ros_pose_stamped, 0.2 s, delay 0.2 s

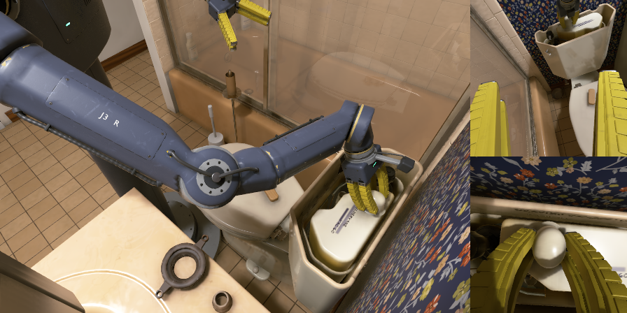R 762 -195 310, 37 -29 -88, -62 -78 0, 33. L 448 240 535, 68 -59 -43, -71 -67 -21, 110. Camera 486 -601 978, -10 63 -77, 100 7 -7
right_pose: {position: {x: 0.7615, y: -0.1947, z: 0.3100}, orientation: {x: 0.917, y: -0.318, z: 0.229, w: 0.078}}
right_gripper: {position: 0.0327}
left_pose: {position: {x: 0.4485, y: 0.2398, z: 0.5354}, orientation: {x: 0.752, y: -0.387, z: 0.518, w: 0.127}}
left_gripper: {position: 0.1101}

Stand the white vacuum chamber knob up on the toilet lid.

right_pose: {position: {x: 0.7620, y: -0.1947, z: 0.4034}, orientation: {x: 0.917, y: -0.318, z: 0.228, w: 0.080}}
right_gripper: {position: 0.0000}
left_pose: {position: {x: 0.4483, y: 0.2398, z: 0.5354}, orientation: {x: 0.752, y: -0.387, z: 0.518, w: 0.126}}
